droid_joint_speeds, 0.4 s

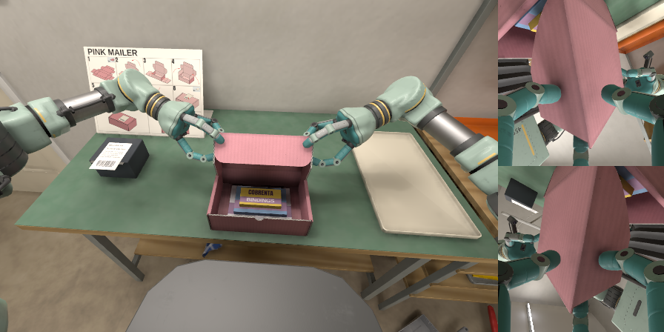R joints 71 41 -63 78 -73 100 -10, 503 -108 187, -31 86 -40, -95 -30 10, 52, tips 0 -32 145, 26 14 144, -35 19 146. L joints 86 43 -91 78 -51 89 -18, 503 108 187, -31 -87 -40, 95 -29 -10, 54, tips 0 32 145, 28 -16 145, -35 -20 146. Torso joints 257. Base. Head 4 46. Camera 106 5 534, 69 5 -72, 7 -100 0

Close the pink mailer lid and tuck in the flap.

[-0.12, 0.24, 0.07, 0.69, -0.23, -0.47, -0.01, 0.61, 0.000, -0.008, 0.002, 0.027, 0.018, 0.007, -0.011, 0.006, 0.006, 0.00, 0.26, 0.05, 0.68, -0.26, -0.61, 0.02, 0.73, 0.000, 0.006, 0.003, 0.007, -0.004, 0.002, -0.007, -0.005, 0.002, 0.000, 0.000, 0.000, 0.000, 0.00, 0.00]
